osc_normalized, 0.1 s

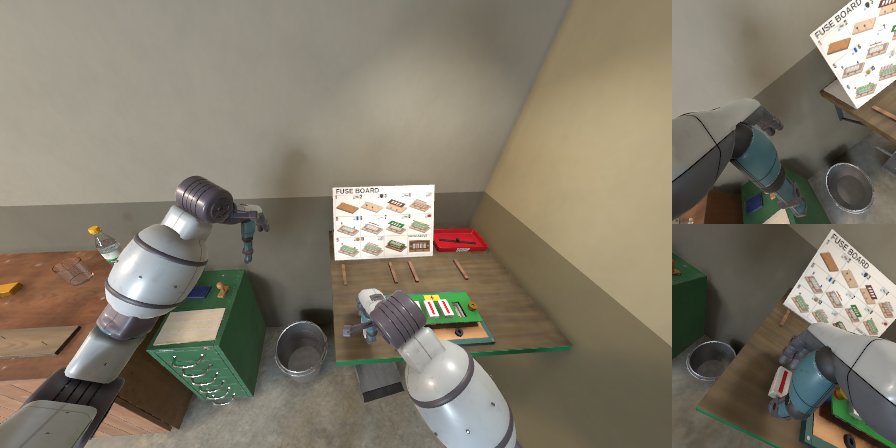R 497 -59 45, -1 -1 -100, 99 14 -1, 64, tips 21 15 153, 34 100 155, 9 100 154. L 649 298 211, 0 0 -100, -100 0 0, 119, tips 21 13 152, 30 -130 154, 6 -130 154. Base. Camera 140 7 683, 79 6 -61, 8 -100 0

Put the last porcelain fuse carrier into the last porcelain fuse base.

[0.003, 0.001, 0.001, 0.000, 0.000, 0.000, -0.08, 0.000, 0.000, 0.000, 0.000, 0.000, 0.000, 0.000, 0.000, 0.000, 0.000, 0.000, 0.000, 0.000, 0.000, 0.000, -1.00, 0.000, 0.000, 0.000, 0.000, 0.000, 0.000, 0.000, 0.000, 0.000, 0.000, 0.000, 0.000]
